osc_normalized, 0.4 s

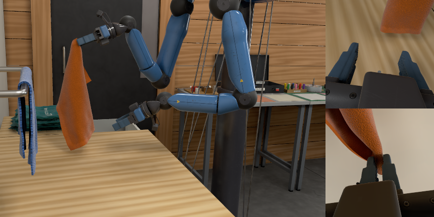R 579 -100 1278, 93 6 -36, 4 97 25, 13. L 441 37 951, 80 -33 -50, -38 -92 0, 69. Base. Camera 765 1516 1384, -32 -92 -23, -95 32 4

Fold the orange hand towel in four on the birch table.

[0.000, 0.000, 0.000, 0.000, 0.000, 0.000, 0.85, 0.000, 0.000, 0.000, 0.000, 0.000, 0.000, -0.48, 0.000, 0.000, 0.000]
